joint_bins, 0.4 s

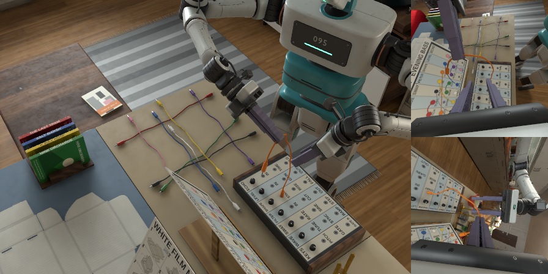R joints 105 30 -102 87 -28 38 33, 521 85 367, 5 89 -45, 2 45 89, 2. L joints 88 51 -68 96 108 -85 -47, 494 156 304, 7 -50 -86, -99 5 -11, 40. Torso joints 382. Base. Camera 1320 452 1325, -53 -41 -75, -62 79 0

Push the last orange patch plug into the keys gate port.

128 128 128 128 128 128 128 0 128 133 136 146 95 161 119 89 128 128 128 128
